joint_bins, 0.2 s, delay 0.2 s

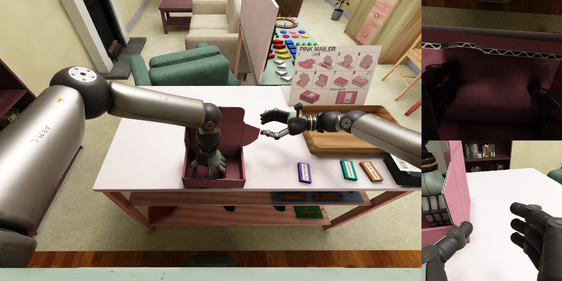R joints 64 54 -88 70 -20 57 135, 627 -217 950, 18 95 -27, 98 -17 6, 50, tips 0 -35 145, 23 32 147, 0 33 147, -23 33 146. L joints 89 7 -117 88 -62 0 80, 493 7 820, 1 0 -100, 2 100 0, 92, tips 0 58 146, 23 -52 147, 0 -52 147, -23 -57 147. Torso joints 765. Base. Head 0 52. Camera 128 -2 1485, 62 0 -79, 0 -100 0

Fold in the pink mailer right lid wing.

131 127 122 135 120 133 125 103 128 128 128 128 128 128 128 128 128 128 128 128 128 129 128 129 129 128 127 240 128 129 128 128 126 127 128 125 127 128 128 128 128 128 128 128 128 128
